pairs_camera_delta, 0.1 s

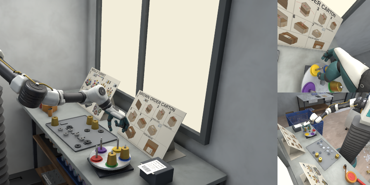R -111 189 1526, -6 95 31, 100 4 7, 48, tips 15 15 124, 24 78 125, 6 78 125, -10 40 66, -22 39 59. Base. Camera 827, 7 -95 -31

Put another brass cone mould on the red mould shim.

position x=-23 y=-17 z=+43 rotation rx=+0.7 ry=-9.5 rz=-3.1 grip=-1 thumb thumb_x=+0 thumb_y=+0 thumb_z=+0 index index_x=+0 index_y=+1 index_z=+0 middle middle_x=+0 middle_y=+1 middle_z=+0 ring ring_x=+0 ring_y=+0 ring_z=+0 little little_x=+0 little_y=+0 little_z=+0 | base forward=+0 left=+0 turn_left=+0.0
